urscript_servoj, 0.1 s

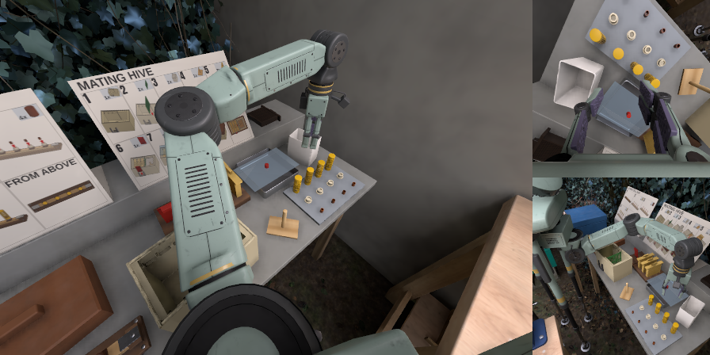R joints -10 110 85 80 70 99 47, 704 -298 182, -1 0 -100, -88 48 1, 58. Torso joints 618. Base. Camera 233 -21 548, 66 -18 -73, -26 -96 0
servoj([-0.1832, 1.9227, 1.4796, 1.3935, 1.2273, 1.7241, 0.8199])
rq_move(132)
set_torso([0.618])
set_base([0.000, 0.000, 0.0000])

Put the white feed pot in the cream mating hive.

servoj([-0.1171, 1.9308, 1.5395, 1.2541, 1.2321, 1.7090, 0.5663])
set_base([0.000, 0.000, 0.0001])
